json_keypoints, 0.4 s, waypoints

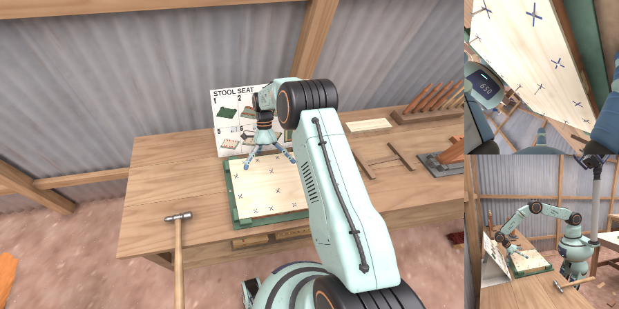R 474 -20 844, -58 1 -81, 40 -87 -29, 142, tips 0 -109 127, 95 54 129, -95 55 129. Base. Head -10 54. Camera 41 198 1551, 58 -10 -81, -17 -99 0
{"arm": {"points": [544.6, -20.7, 941.7, 442.0, 50.4, 868.2, 506.8, -90.3, 820.5], "thumb": [0.0, -109.3, 127.1], "index": [95.4, 54.4, 128.9], "middle": [-95.4, 54.8, 129.0]}, "base": [0.0, 0.0, 0.000], "head": [-0.170, 0.948]}

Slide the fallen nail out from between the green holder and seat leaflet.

{"arm": {"points": [544.0, -36.7, 941.3, 441.2, 34.4, 868.1, 505.9, -106.3, 820.2], "index": [96.5, 56.1, 127.3], "middle": [-95.1, 55.1, 128.6]}, "base": [-0.1, 0.0, 0.000]}
